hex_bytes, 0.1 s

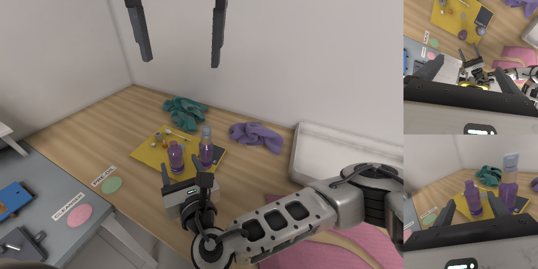R -56 325 248, -36 13 92, 93 0 36, 69. L -37 77 281, 0 100 0, 97 0 -25, 110. Base. Head 15 42. Camera 1290, 0 67 74, 100 0 0

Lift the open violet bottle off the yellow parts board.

8008008008008008005EA800800800800800800000800800800800800
